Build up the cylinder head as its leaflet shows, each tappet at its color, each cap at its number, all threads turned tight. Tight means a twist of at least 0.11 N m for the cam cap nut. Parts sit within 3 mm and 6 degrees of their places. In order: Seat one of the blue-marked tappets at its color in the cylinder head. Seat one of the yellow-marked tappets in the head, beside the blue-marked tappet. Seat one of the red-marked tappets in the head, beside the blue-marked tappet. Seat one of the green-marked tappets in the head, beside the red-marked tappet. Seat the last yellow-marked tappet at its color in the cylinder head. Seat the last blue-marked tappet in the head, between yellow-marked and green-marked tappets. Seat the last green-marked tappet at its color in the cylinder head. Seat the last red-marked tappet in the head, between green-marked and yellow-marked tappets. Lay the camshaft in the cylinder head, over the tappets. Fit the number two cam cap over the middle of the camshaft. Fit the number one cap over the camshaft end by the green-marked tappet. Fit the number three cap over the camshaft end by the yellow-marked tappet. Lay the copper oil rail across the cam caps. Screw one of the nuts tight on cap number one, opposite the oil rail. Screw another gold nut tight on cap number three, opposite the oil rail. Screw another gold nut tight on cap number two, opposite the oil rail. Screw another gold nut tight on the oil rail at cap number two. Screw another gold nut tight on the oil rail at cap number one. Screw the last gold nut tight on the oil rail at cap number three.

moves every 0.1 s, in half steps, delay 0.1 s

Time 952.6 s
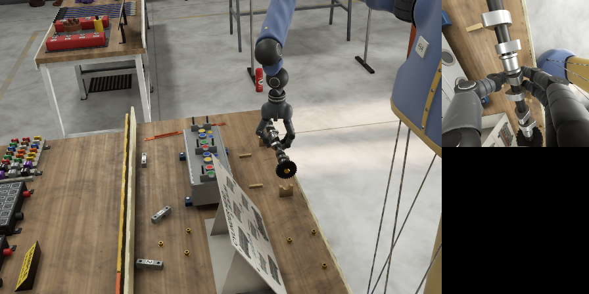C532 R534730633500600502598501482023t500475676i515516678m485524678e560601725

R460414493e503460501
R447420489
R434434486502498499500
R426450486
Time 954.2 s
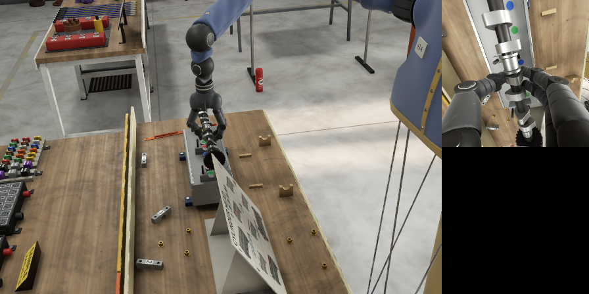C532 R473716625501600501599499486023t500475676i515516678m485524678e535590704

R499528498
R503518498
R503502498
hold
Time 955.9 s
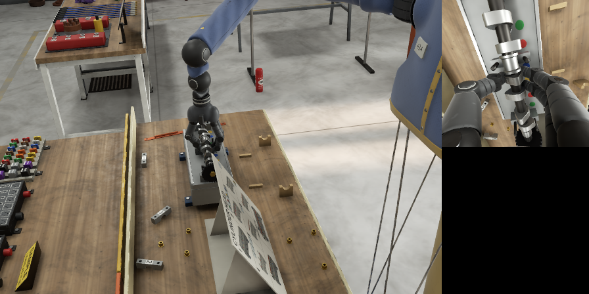C532 R471727624503600501599497487023t500475676i515516678m485524678e531596700

R503494498502500496500
R503496498
R501496497
R502496499500500500500
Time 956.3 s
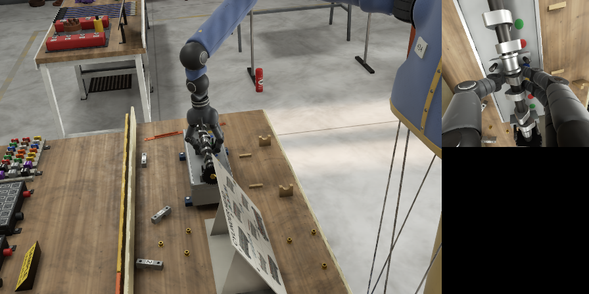C532 R472729624505600502599495487023t500475676i515516678m485524678e530597698

R502496499
R503496498
R503496498e496500498
R503496498e495498496
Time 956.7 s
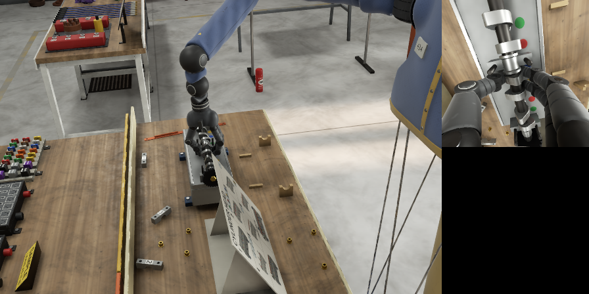C532 R472732624506600502599495487023t500475676i515516678m485524678e529598698

R503498498
R503496498
R503496498
hold
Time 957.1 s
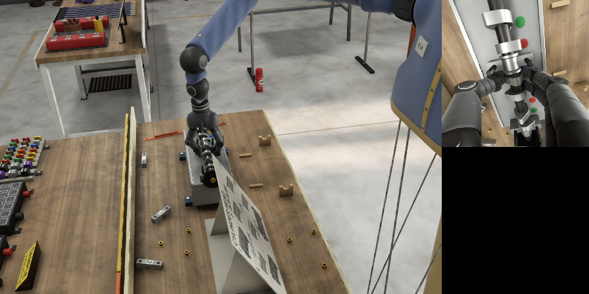C532 R471732624505600502599495487022t500475675i515516678m485524678e529598697

hold
R503508498t500513496i500490496m500490497
Rt500499500i500499500m500499500
Rt500498500i500501500m500501500
Rt500497500i500503500m500503500
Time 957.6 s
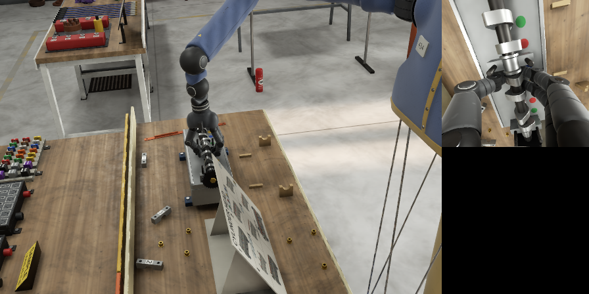C532 R471733624505600502599495487024t500474675i515517677m485524678e529598697

R503504498t500497500i500504500m500504500
R504500495t500491501i500512500m500508500
R506494494498500501500t500479502i500524500m500516500
R505490497498500504500t500468501i500529500m500522500
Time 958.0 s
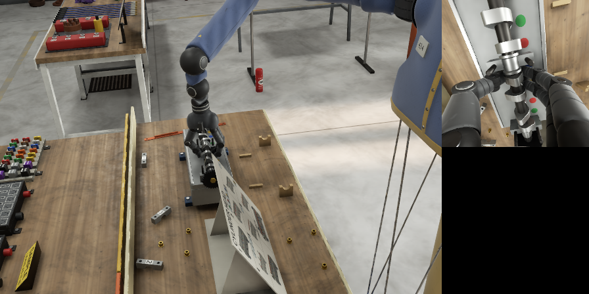C532 R471733624505600502599495487032t500471675i515522678m485529678e528598697

R506480498t500460498i500529500m500525500
R505470497499500503500t500480499i500521500m500520500
R503464498499500506500t500497500
R503462498i500505500m500505500
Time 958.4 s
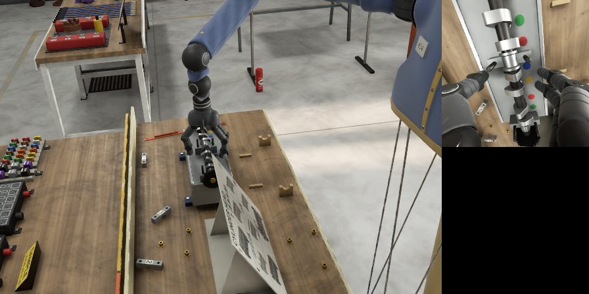C532 R472729623503600501599497487101t500432675i515556678m485556678e530597699

R502464499499500503500t500505501
R502472499
R503484498
hold
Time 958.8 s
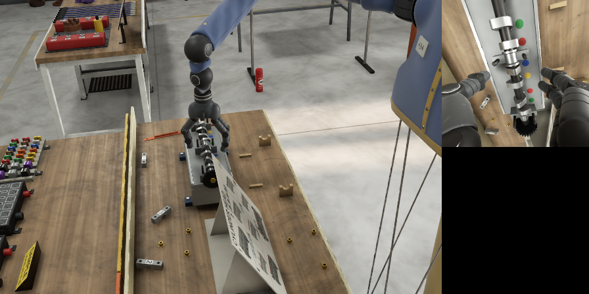C532 R472723623500600500599500487100t500438676i515560678m485560678e533594702

hold
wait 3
R502498499
hold
hold
